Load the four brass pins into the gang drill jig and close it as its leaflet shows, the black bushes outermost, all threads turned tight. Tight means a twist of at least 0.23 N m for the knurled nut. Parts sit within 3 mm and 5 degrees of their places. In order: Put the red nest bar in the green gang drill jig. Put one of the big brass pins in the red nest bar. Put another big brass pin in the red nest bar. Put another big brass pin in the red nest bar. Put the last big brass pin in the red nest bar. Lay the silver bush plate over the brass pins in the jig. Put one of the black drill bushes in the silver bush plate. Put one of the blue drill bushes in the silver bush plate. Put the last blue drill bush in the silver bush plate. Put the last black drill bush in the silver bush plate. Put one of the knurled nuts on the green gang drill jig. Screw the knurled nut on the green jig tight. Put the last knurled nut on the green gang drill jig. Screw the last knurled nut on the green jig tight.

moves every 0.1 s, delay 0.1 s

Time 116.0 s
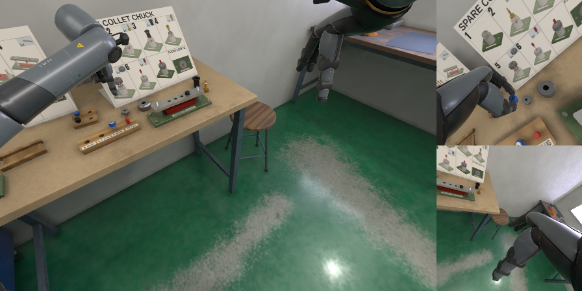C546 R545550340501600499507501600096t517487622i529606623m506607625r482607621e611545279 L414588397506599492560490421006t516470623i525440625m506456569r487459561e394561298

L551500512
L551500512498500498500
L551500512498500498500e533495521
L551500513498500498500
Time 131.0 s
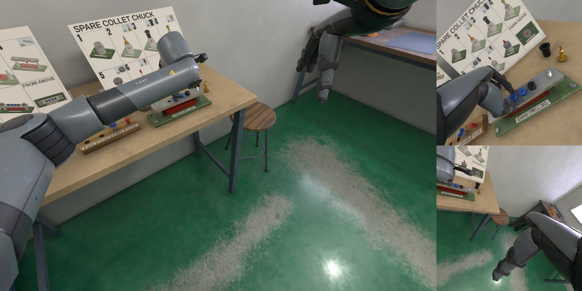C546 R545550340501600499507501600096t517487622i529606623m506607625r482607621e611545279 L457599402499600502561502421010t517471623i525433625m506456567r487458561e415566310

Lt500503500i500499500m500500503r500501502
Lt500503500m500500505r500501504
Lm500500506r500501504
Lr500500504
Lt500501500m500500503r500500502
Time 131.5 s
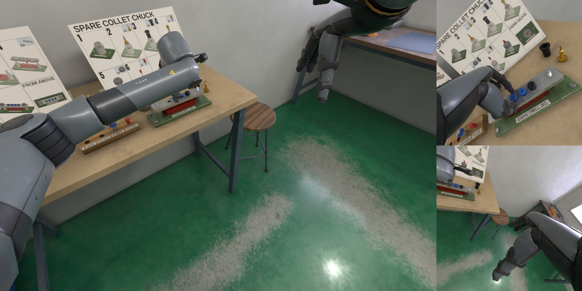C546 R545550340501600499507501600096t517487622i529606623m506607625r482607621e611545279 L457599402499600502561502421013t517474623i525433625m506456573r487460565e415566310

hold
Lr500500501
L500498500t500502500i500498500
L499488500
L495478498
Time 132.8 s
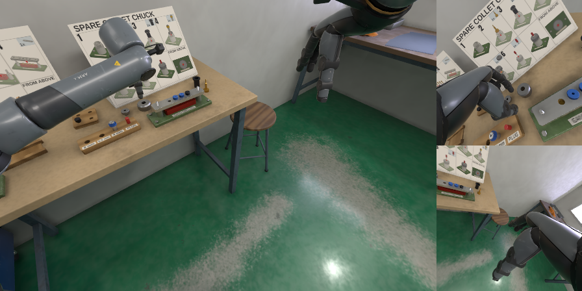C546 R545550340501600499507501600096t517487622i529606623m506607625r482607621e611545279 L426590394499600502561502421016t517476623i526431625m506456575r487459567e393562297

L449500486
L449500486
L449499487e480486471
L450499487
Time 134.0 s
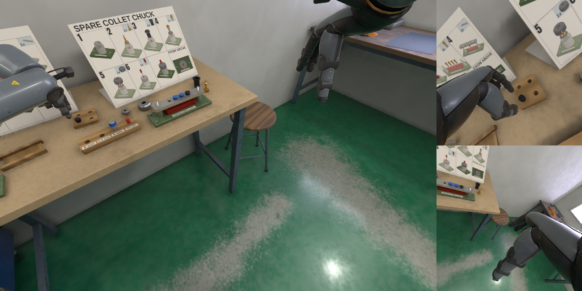C546 R545550340501600499507501600096t517487622i529606623m506607625r482607621e611545279 L370603380500600500561500421016t517476623i526431625m506456575r487459567e374554269

L501500500
hold
hold
hold
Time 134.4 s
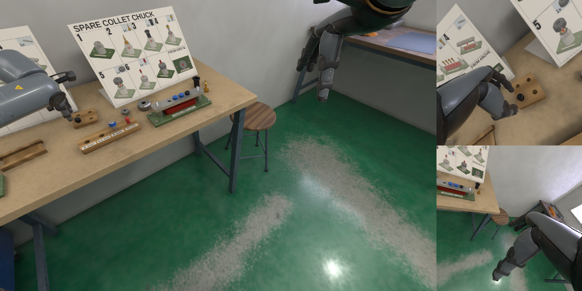C546 R545550340501600499507501600096t517487622i529606623m506607625r482607621e611545279 L370603380500600501561501421016t517476623i526431625m506456575r487459567e374554269

L501508505
L501517509
L500520508
L500517504
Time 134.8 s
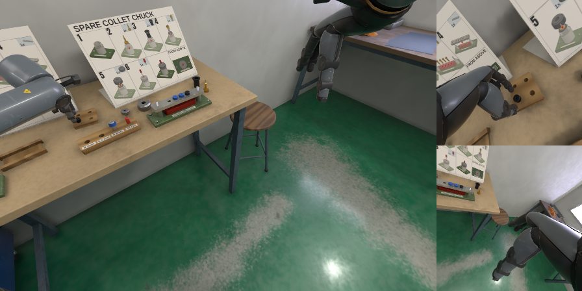C546 R545550340501600499507501600096t517487622i529606623m506607625r482607621e611545279 L371608383500600500561500421016t517476623i526431625m506456575r487459567e375557271

L500509501
L500503499500500500500
hold
Lt500497500i500503500
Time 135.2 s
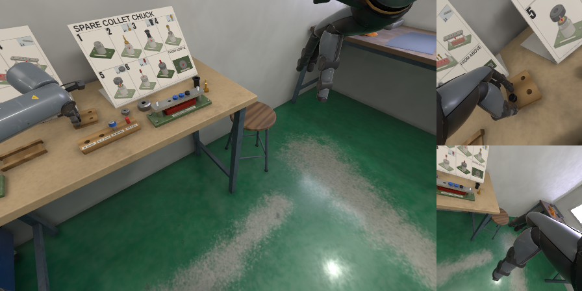C546 R545550340501600499507501600096t517487622i529606623m506607625r482607621e611545279 L371611383500600500561500421016t516476623i526431625m506456575r487459567e375559272

Lt500495500i499505500
L500499500
Lt500496500i499505500
Lt500501500i499505500
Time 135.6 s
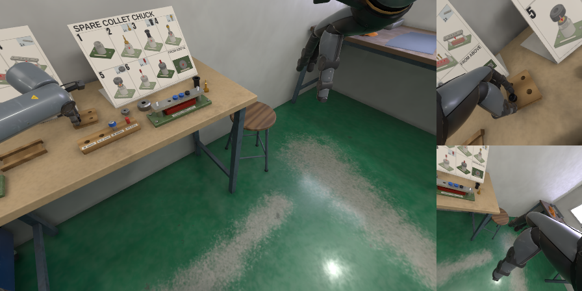C546 R545550340501600499507501600096t517487622i529606623m506607625r482607621e611545279 L371611383500600500561500421010t517472623i525435625m506456575r487459567e375559272

Li499505500
Lt500503500i499506500
Lt501497500i500503499r500500499
Lt501494499i500504498m500500497r500500497
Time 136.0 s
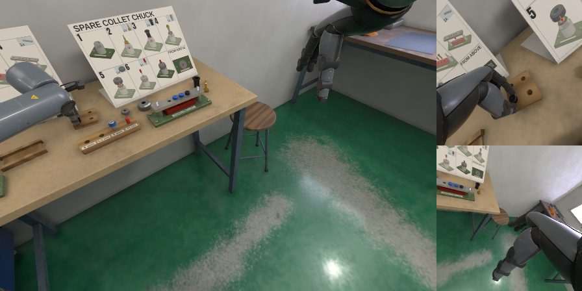C546 R545550340501600499507501600096t517487622i529606623m506607625r482607621e611545279 L371611383500600500561500421008t517474624i525441625m506456575r487459567e375559272

Lt501495499i500501498
Lt500495499i500503499m500500497r500500497
Li500504499m500500497r500500497
Lm500500497
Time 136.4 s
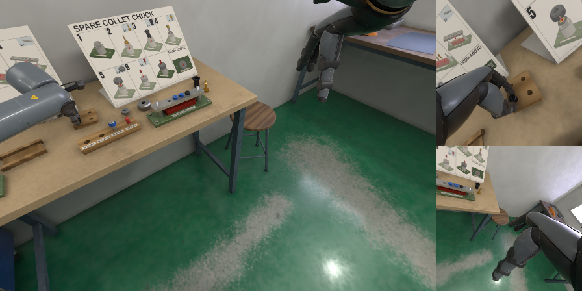C546 R545550340501600499507501600096t517487622i529606623m506607625r482607621e611545279 L371611383500600500561500421006t516471623i525440625m506456571r487459563e375559272

hold
hold
L501488500499500500500m500500499r500499499
L502475500499500499500
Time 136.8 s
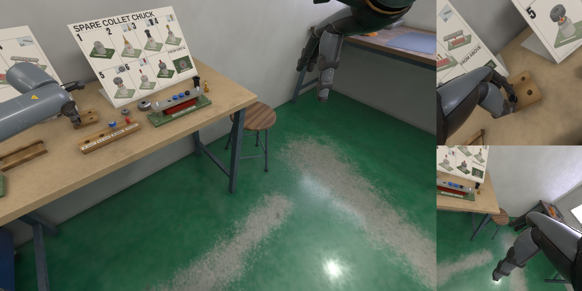C546 R545550340501600499507501600096t517487622i529606623m506607625r482607621e611545279 L371609383500600500561500421006t516471623i525441624m506456569r487459561e375559272

L507462502498500499500i499505499
L515457503497500498500t501495500m500500499e504488511
L528462506497500498500t501495499r500500499e507491516
L538471509497500498500e510496521
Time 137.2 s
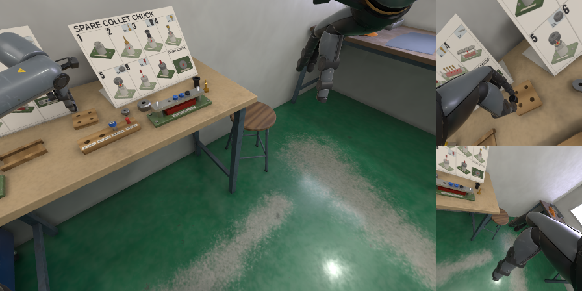C546 R545550340501600499507501600096t517487622i529606623m506607625r482607621e611545279 L378593385502600497561496421006t516471624i525441625m506456568r487458561e377555276

L546484510497500498500
L549493511497500498500
L549498511497500498500
L550499512498500498500
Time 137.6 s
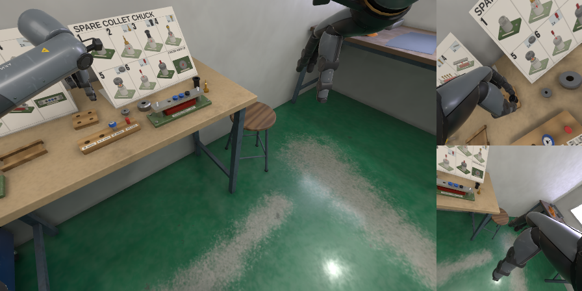C546 R545551340501600499507501600096t517487622i529606623m506607625r482607621e611545279 L396589388505600493561491421006t516471623i525441625m506456568r487458560e382556284

L550500511498500498500
L550500511498500498500
L550501511498500498500
L551501511498500498500e527499525
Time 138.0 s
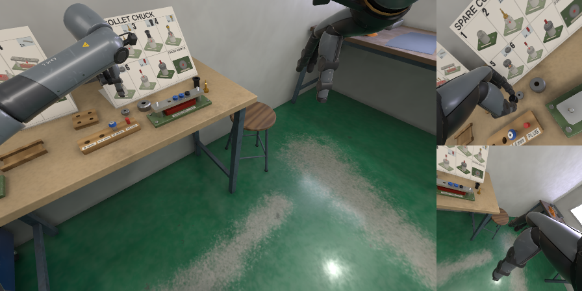C546 R545550340501600499507501600096t517487622i529606623m506607625r482607621e611545279 L420589394508599489560487421006t516471623i525441625m506456568r487458560e394560298

L550500512498500499500
L550500512498500499500
L549503511498500498500
L544507510498500498500
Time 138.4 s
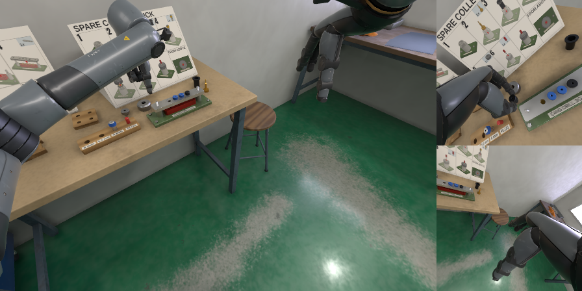C546 R545550340501600499507501600096t517487622i529606623m506607625r482607621e611545279 L439589398509599486560483422006t516471623i525441625m506456568r487458560e404559306

L530513506498500498500
L514518503
L503513501
L499504500
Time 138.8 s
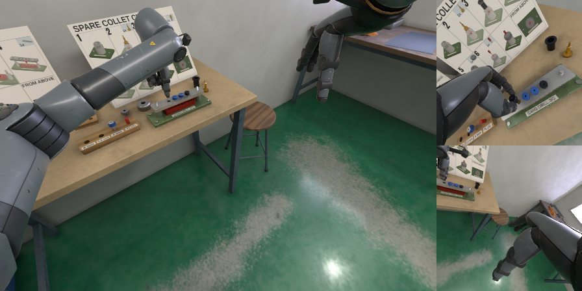C546 R545550340501600499507501600096t517487622i529606623m506607625r482607621e611545279 L450595400511598484560480423006t516471623i525441625m506456568r487458560e414561311

hold
hold
L501503498500500499500
L501506497499500498500
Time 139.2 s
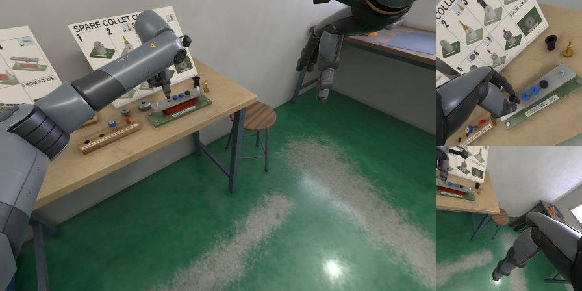C546 R545550340501600499507501600096t517487622i529606623m506607625r482607621e611545279 L450595400512598484560480422006t516471623i525441625m506456568r487458560e414561311

L500506498
L500504499
L500502500
L500501500
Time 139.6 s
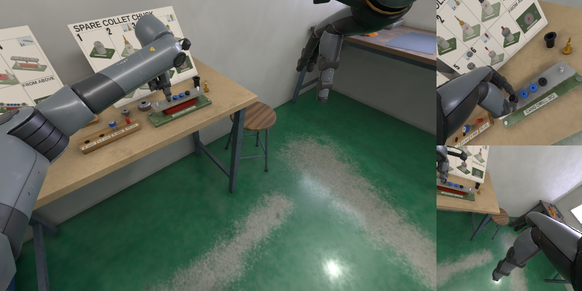C546 R545550340501600499507501600096t517487622i529606623m506607625r482607621e611545279 L451597400513598483560479423006t516471623i525441625m506456568r487458560e413563310

L499501501t502495499m500500499
L499501501
L499501501501500500500
L500500501502500501500
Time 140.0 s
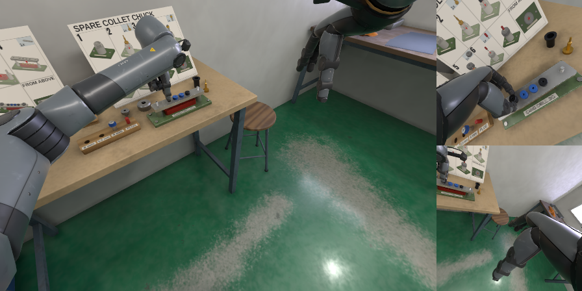C546 R545550340501600499507501600096t517487622i529606623m506607625r482607621e611545279 L451598400513598484560479422006t517471623i525441625m506456567r487458560e413563310

L500500499504500503500
L501500498507500506500
L502501496509500507500
L504502495510500508500
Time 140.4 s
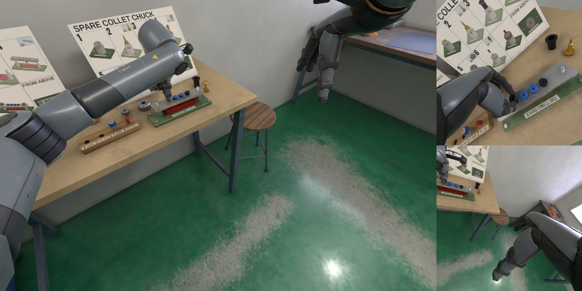C546 R545550340501600499507501600096t517487622i529606623m506607625r482607621e611545279 L451598400506600493561491421006t517471623i525441625m506456567r487458560e411564309

L503501497507500505500
L501501499
hold
hold
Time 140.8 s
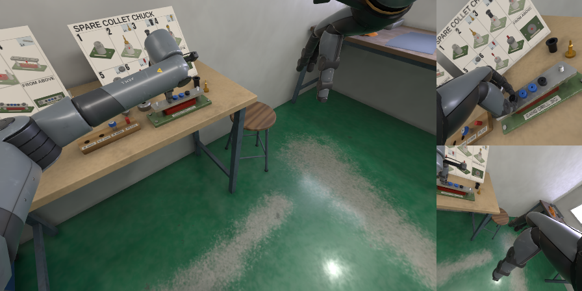C546 R545550340501600499507501600096t517487622i529606623m506607625r482607621e611545279 L451599399502600500561499421006t517471623i525441625m506456567r487458560e409565308

L500500499
L500500499t501496500i500504499
Lt500499500i500501500
Lt500501500i500499500
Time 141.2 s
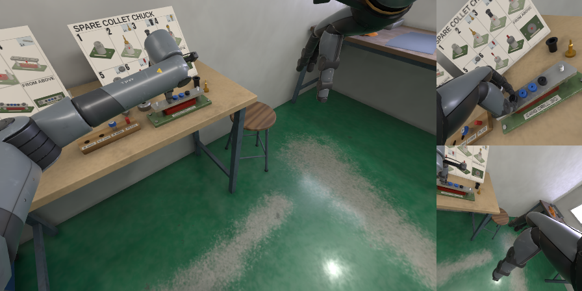C546 R545550340501600499507501600096t517487622i529606623m506607625r482607621e611545279 L451599399502600499561499421006t517471624i525440625m506456567r487458560e409566308

Lt500501500i500499500
Lt500502500i500498500
L500500500t500503500i500498500
Lt500505500i500494500m500500501r500500501
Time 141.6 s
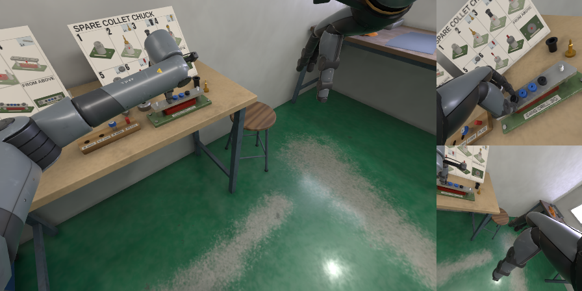C546 R545550340501600499507501600096t517487622i529606623m506607625r482607621e611545279 L451599399502600499561498421010t517473624i525438625m506456567r487458560e409566308

Lt500503500m500500504r500501504
Lt500501500m500500506r500501505
Lt500499500m500500506r500501505
Lm500500504
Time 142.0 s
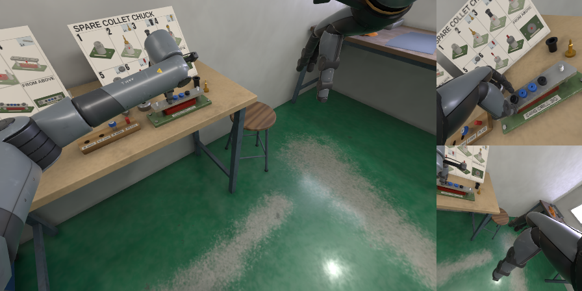C546 R545550340501600499507501600096t517487622i529606623m506607625r482607621e611545279 L451599399502600499561498421015t517476624i525433625m506456571r487459564e409566308

hold
L500499500m500500501r500500501
L500491499500500501500e499493500
L500483499e500488502
L500480500501500501500e501491502
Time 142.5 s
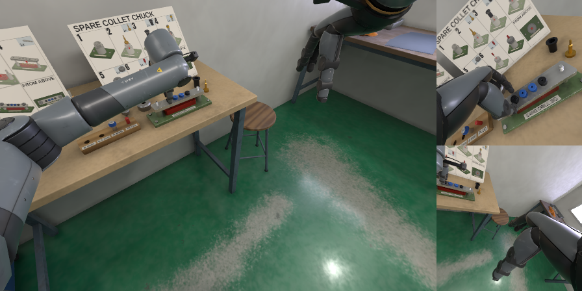C546 R545550340501600499507501600096t517487622i529606623m506607625r482607621e611545279 L451597399501600499561499421014t517475624i525433625m506456574r487460566e409563308

L500482500e501492502
L500489500e501496501
hold
L500500500
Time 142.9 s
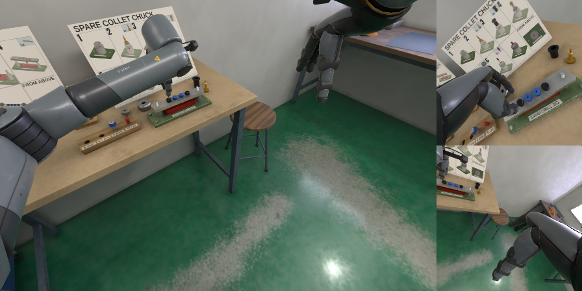C546 R545550340501600499507501600096t517487622i529606623m506607625r482607621e611545279 L451590399500600500561500421014t517475624i525433625m506456574r487460567e409561309

hold
Li500499500
Lt500504501i501494501m500500505
Lt500515502i502482502m500494523
Lt500528500i503470500m500471543
Lt500532497i503470497m500448542
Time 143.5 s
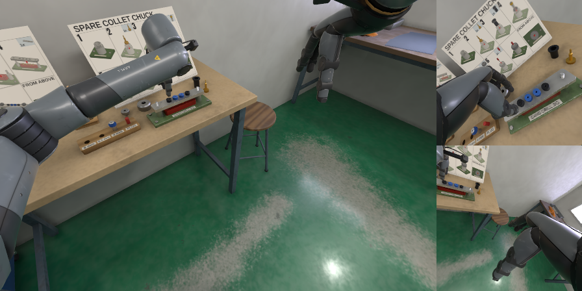C546 R545550340501600499507501600096t517487622i529606623m506607625r482607621e611545279 L451591399500600500561500421029t517484625i526421627m506455589r487460567e409561309

Lt500524496i502481497m500448526
Li501490497
Lm500482501
Lm500491500
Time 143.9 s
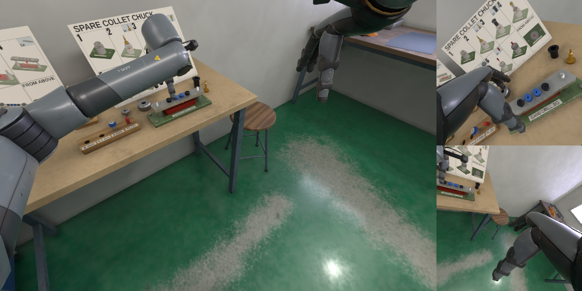C546 R545550340501600499507501600096t517487622i529606623m506607625r482607621e611545279 L451591399500600500561500421096t517512622i529396624m506400625r487460567e409561309

hold
hold
hold
hold
L491500499500503500500t500490502i499508502m500503500
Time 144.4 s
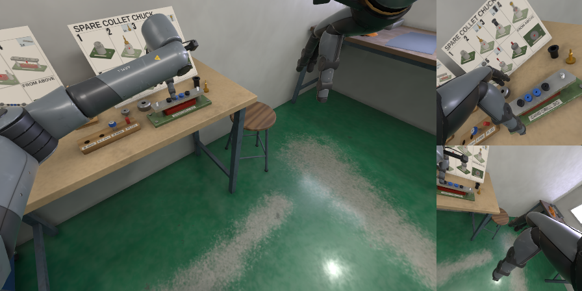C546 R545550340501600499507501600096t517487622i529606623m506607625r482607621e611545279 L451591399500600500561500421096t517513622i529394623m506393625r487460567e409561309

L480499499500506500500t500484502i499514502m500509500
L468499498500509500500t500483502i499515501m500511500
L461500497500511500500t500487500i499511500m500511500
L456500497500513500500t500489500i499510500m500511500
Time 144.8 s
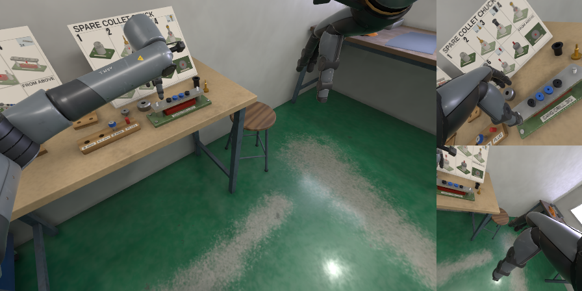C546 R545550340501600499507501600096t517487622i529606623m506607625r482607621e611545279 L439591398500600500550500414071t517495624i527410625m506404625r487460567e400561303

L454499498500513500500t500487500i499511500m500512500e470494475
L454499498500513500500t500491500i499511500m500512500e473492475
L455500498500514500500i500504500m500512500e476493475
L458506498500515500500t500498500i500504500m500505500
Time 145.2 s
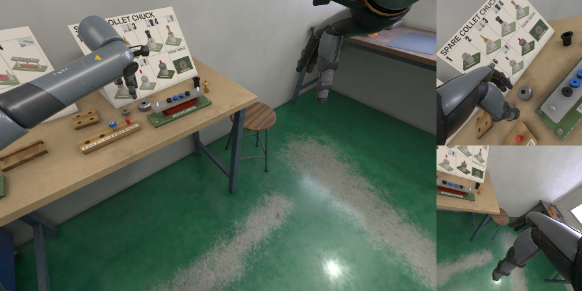C546 R545550340501600499507501600096t517487622i529606623m506607625r482607621e611545279 L419591398500600500531500405047t517484624i526422625m506419625r487460567e388559292

L462514498501515500500m500505500
L472523499501514500500t500498499i500504499m500501499r500500499
L482529499500513501500t500499500i500501500m500503500r500500501
L492527499500510501500r500500501
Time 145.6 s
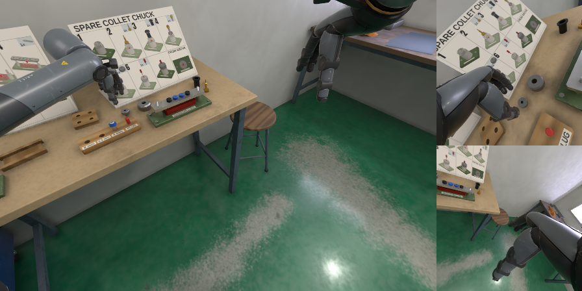C546 R545550340501600499507501600096t517487622i529606623m506607625r482607621e611545279 L407600397500600500510500400042t517482623i526425624m506423624r487460566e383560286

L498520500500506500500i500499500m500501500r500500501
L500510500
L500503500500501500500
hold
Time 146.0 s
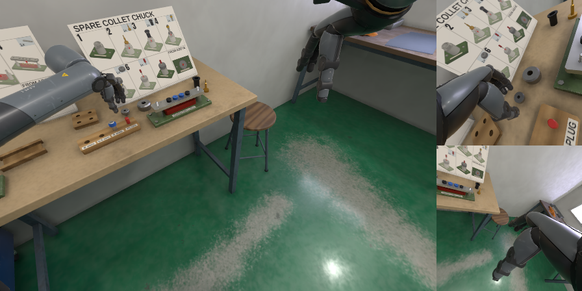C546 R545550340501600499507501600096t517487622i529606623m506607625r482607621e611545279 L406605397500600500504500400042t517482624i526424625m506424624r487460567e383562285

hold
L504509504
L508517508
L506520507
L503517504
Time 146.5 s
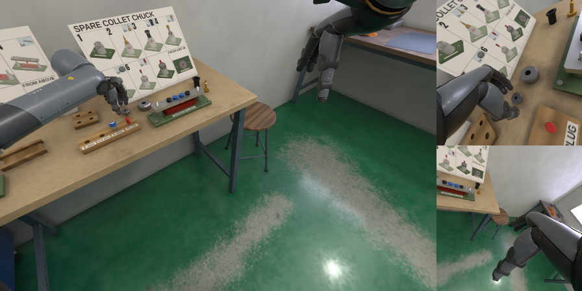C546 R545550340501600499507501600096t517487622i529606623m506607625r482607621e611545279 L408610399500600500504500400042t517482624i526424625m506424624r487460567e385565287

L501510501
hold
hold
Lt500497500i500502500m500503500
